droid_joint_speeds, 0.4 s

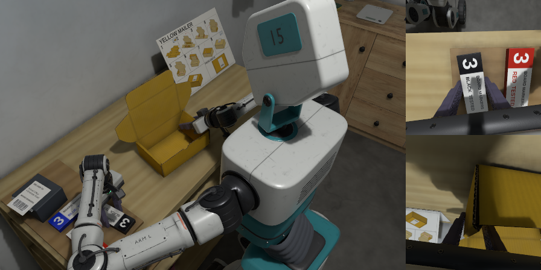R joints 67 37 -88 124 16 -87 88, 529 -114 65, 79 0 -62, 0 100 0, 40. L joints 66 69 -70 110 81 -90 53, 414 348 28, 0 0 -100, -23 97 0, 54. Torso joints 290. Base. Camera -229 599 1025, 49 -52 -70, -73 -69 0

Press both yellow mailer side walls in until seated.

[0.10, 0.01, 0.16, 0.33, 0.20, -0.34, -0.02, 0.69, 0.33, -0.03, 0.24, 0.02, 0.29, -0.48, -0.03, 0.65, 0.000, 0.000, 0.000, 0.000]
